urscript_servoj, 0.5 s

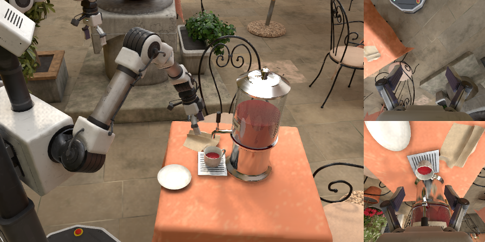R joints 138 1 101 -36 -34 92, 589 -326 213, 13 -32 -94, 90 44 -3, 89. L joints 156 0 82 0 -74 0, 564 248 444, 0 0 -100, 0 100 0, 96. Torso joints 630. Camera -323 -917 1082, 63 48 -61, 61 -80 1
servoj([2.4079, 0.0247, 1.7583, -0.6275, -0.6005, 1.6095]) # right
rq_move(18) # right
servoj([2.7211, -0.0005, 1.4339, -0.0008, -1.2858, 0.0003]) # left
rq_move(0) # left
set_torso([0.630])

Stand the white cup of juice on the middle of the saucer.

servoj([2.1792, -0.0906, 1.7103, -1.0580, -0.6192, 2.3058]) # right
rq_move(1) # right
servoj([2.7249, 0.0005, 1.4387, -0.0005, -1.2839, 0.0001]) # left
